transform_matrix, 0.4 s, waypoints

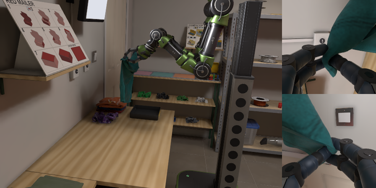R 620 -98 461, 93 1 -37, 37 0 93, 0, tips 0 -4 145, 12 7 148, -12 0 145. L 617 212 460, 93 1 -38, -38 -1 -93, 0, tips 0 5 145, 12 -9 146, -12 -8 147. Base. Camera 251 1792 678, 16 -95 -27, -98 -18 4
right matrix: -0.013 0.371 0.929 0.620 1.000 0.005 0.012 -0.098 0.000 0.929 -0.371 0.461; gripper: 0.000; thumb: 0.000 -0.004 0.145; index: 0.012 0.007 0.148; middle: -0.012 0.000 0.145
left matrix: 0.015 -0.375 0.927 0.617 -1.000 -0.006 0.014 0.212 0.000 -0.927 -0.375 0.460; gripper: 0.000; thumb: 0.000 0.005 0.145; index: 0.012 -0.009 0.146; middle: -0.012 -0.008 0.147
base: 0.000 0.000 0.000

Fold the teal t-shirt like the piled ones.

right matrix: -0.015 0.367 0.930 0.621 1.000 0.007 0.014 -0.100 -0.001 0.930 -0.367 0.461; thumb: 0.000 0.019 0.132; index: 0.012 -0.015 0.137; middle: -0.012 -0.012 0.138
left matrix: 0.014 -0.372 0.928 0.617 -1.000 -0.007 0.012 0.210 0.002 -0.928 -0.372 0.460; thumb: 0.000 -0.018 0.132; index: 0.012 0.006 0.139; middle: -0.012 0.011 0.137
base: 0.001 0.039 0.001
